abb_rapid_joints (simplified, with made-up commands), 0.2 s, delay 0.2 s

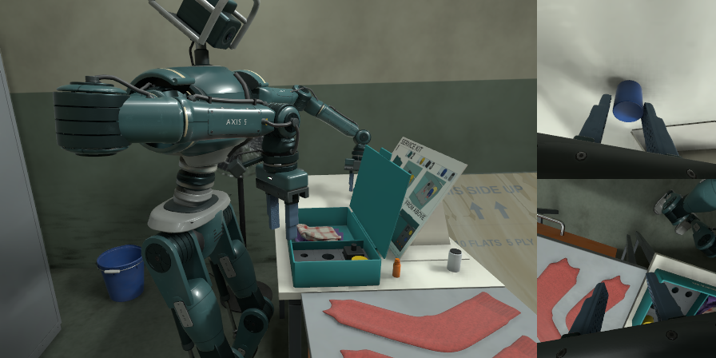R joints 104 72 -107 133 90 -83 9, 330 -263 1023, 1 2 -100, -79 62 0, 49. L joints 85 73 -121 69 120 -61 -113, 397 524 860, -2 -26 -97, 99 -11 1, 38. Torso joints 465. Base. Camera 523 -866 1309, -33 90 -28, 94 33 -3
T_ROB_R: MoveAbsJ [104.1,71.7,-107.4,133.1,90.4,-82.9,8.8], v10, fine, tool0;
T_ROB_R: g_MoveTo 48.5;
T_ROB_L: MoveAbsJ [85.2,73.5,-120.6,68.6,119.7,-61.4,-113.3], v10, fine, tool0;
T_ROB_L: g_MoveTo 38.5;
Set_torso [464.6];
Set_base [0.0,0.0,0.0];

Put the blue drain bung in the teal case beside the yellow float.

T_ROB_R: MoveAbsJ [104.1,71.8,-107.4,133.1,90.4,-82.9,8.8], v10, fine, tool0;
T_ROB_L: MoveAbsJ [86.6,74.5,-120.3,69.8,118.5,-62.7,-112.3], v40, fine, tool0;
T_ROB_L: g_MoveTo 0.0;
Set_base [0.1,0.1,0.0];
